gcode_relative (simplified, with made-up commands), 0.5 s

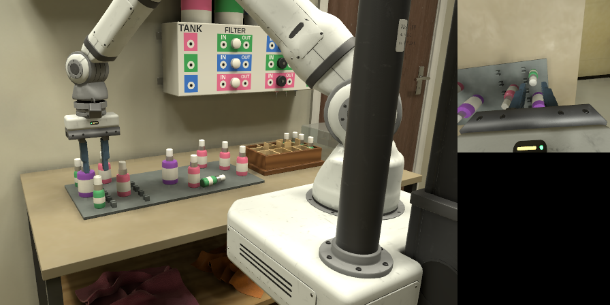R 522 341 110, 0 0 -100, 1 100 0, 32. Base. Camera -368 515 382, 83 -50 -26, -51 -86 2

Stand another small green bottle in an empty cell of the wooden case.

G91 G1 X-0.7 Y-1.3 Z-28.4
